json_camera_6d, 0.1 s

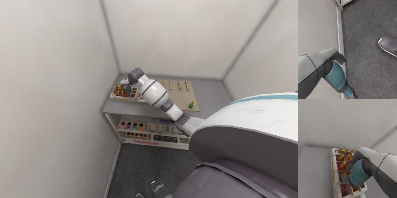R -186 -58 859, -1 65 76, -74 -52 44, 5, tips 22 39 153, 25 73 155, 9 56 79. L -333 1014 797, 4 96 28, 37 24 -90, 119, tips 22 14 152, 30 -130 154, 6 -130 154. Base. Head -32 49. Camera 1540, 0 -66 -75
{"right": {"position": [-0.186, -0.058, 0.859], "rotation": [-0.677, 0.554, -0.484, -0.736, -0.519, 0.435], "gripper": 0.005, "thumb": [0.022, 0.039, 0.153], "index": [0.025, 0.073, 0.155], "middle": [0.009, 0.056, 0.079]}, "left": {"position": [-0.333, 1.014, 0.797], "rotation": [0.929, -0.138, 0.343, 0.368, 0.245, -0.897], "gripper": 0.119, "thumb": [0.022, 0.014, 0.152], "index": [0.030, -0.130, 0.154], "middle": [0.006, -0.130, 0.154]}, "base": [0.000, 0.000, 0.000], "head": [-0.550, 0.848]}

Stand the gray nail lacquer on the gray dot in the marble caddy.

{"right": {"position": [-0.185, -0.058, 0.859], "rotation": [-0.678, 0.554, -0.484, -0.735, -0.519, 0.436], "gripper": 0.006, "thumb": [0.022, 0.038, 0.153], "index": [0.025, 0.073, 0.155], "middle": [0.009, 0.056, 0.078]}, "left": {"position": [-0.334, 1.014, 0.797], "rotation": [0.929, -0.138, 0.343, 0.368, 0.246, -0.897], "gripper": 0.119, "thumb": [0.022, 0.014, 0.152], "index": [0.030, -0.130, 0.154], "middle": [0.006, -0.130, 0.154]}, "base": [0.000, 0.000, 0.000], "head": [-0.549, 0.848]}
